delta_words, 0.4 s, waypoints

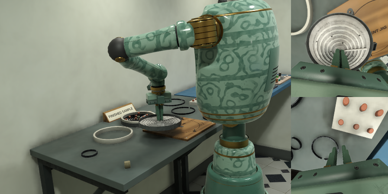R 401 517 1917, 1 100 1, 14 -1 99, 17. L 35 456 1456, -1 100 0, 98 1 21, 3. Base. Camera 551, -2 23 97, 100 7 0

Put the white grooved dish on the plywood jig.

R right 0 tipaway 0 L right 68 down 3 away 71 cw 18 close 3 B500500500
